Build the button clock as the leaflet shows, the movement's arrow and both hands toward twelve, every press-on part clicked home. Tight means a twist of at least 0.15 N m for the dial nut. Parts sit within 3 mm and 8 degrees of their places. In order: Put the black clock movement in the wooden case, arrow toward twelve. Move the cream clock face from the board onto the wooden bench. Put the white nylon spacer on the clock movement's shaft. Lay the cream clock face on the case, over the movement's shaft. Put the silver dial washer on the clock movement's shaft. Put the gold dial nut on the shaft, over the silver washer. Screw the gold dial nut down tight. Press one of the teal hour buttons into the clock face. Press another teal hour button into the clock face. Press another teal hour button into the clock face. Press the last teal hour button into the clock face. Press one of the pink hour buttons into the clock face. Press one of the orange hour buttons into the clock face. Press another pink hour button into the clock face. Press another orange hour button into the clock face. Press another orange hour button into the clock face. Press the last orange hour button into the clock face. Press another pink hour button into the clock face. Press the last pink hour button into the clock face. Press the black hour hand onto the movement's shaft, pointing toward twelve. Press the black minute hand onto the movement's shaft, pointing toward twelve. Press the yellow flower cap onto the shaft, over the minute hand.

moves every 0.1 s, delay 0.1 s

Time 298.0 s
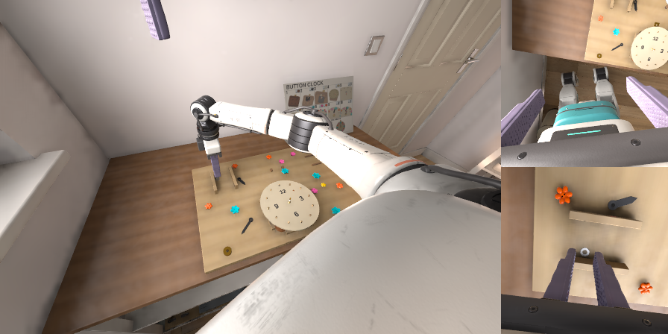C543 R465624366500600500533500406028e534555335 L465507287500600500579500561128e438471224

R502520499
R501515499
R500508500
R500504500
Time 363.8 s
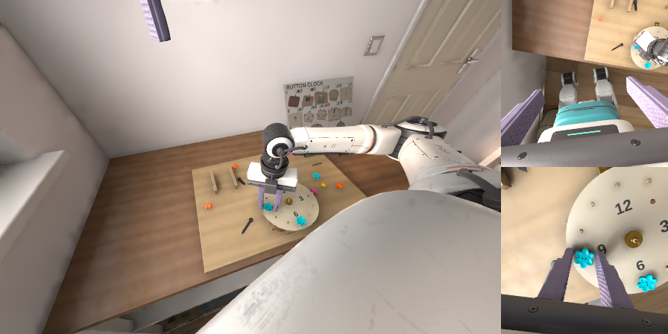C543 R514622325500600500598500480036e589556326 L465507287500600500579500561128e438471224

hold
R501494500
R502488503
R507487515
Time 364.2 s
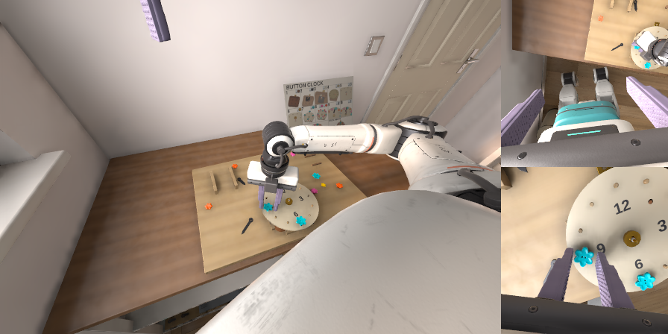C543 R514620325500600500598500480036e589555326 L465507287500600500579500561128e438471224

R513489529500501500504
R518493539500502500500
R520496545500502500500
R521498547500502500500
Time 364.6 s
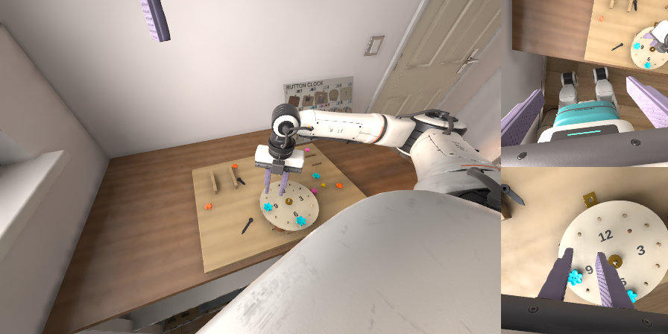C543 R520616339500600500598500478040e593551325 L465507287500600500579500561128e438471224

R521500547
R521502547501502500500
R521504546
R520507544501502500500
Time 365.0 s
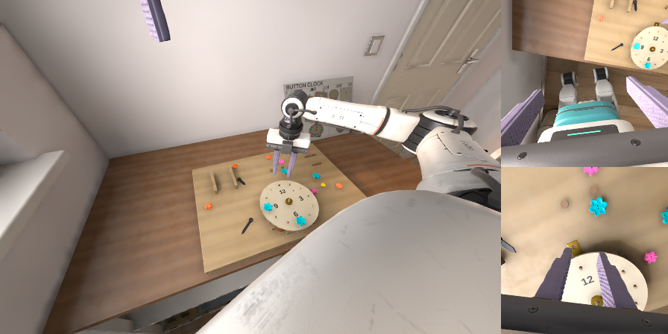C543 R530616360500600499597500476040e595550324 L465507287500600500579500561128e438471224

R517510540e493500505
R512512527
R506512513501501499500
R502508505
